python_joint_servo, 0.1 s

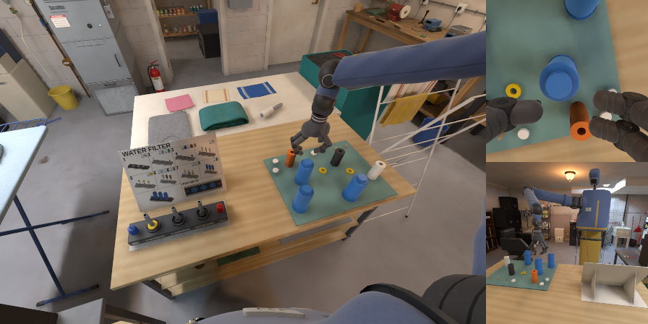R joints 107 52 -126 104 -66 4 60, 732 -413 218, 0 0 -100, 18 98 0, 48, tips 0 -36 158, 15 35 160, -15 34 161. Torso joints 905. Head -9 48. Camera 135 -22 879, 66 -10 -74, -16 -99 0
arm.servo_j([1.860, 0.911, -2.202, 1.807, -1.145, 0.073, 1.041])
arm.gripper.move(0.048)
arm.move_thumb(0.000, -0.036, 0.158)
arm.move_index(0.015, 0.035, 0.160)
arm.move_middle(-0.015, 0.034, 0.161)
torso.move(0.905)
head.move(-0.161, 0.835)

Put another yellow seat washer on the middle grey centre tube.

arm.servo_j([1.814, 0.963, -2.172, 1.724, -1.159, 0.059, 0.884])
arm.gripper.move(0.047)
arm.move_middle(-0.015, 0.034, 0.160)
torso.move(0.903)
head.move(-0.160, 0.833)
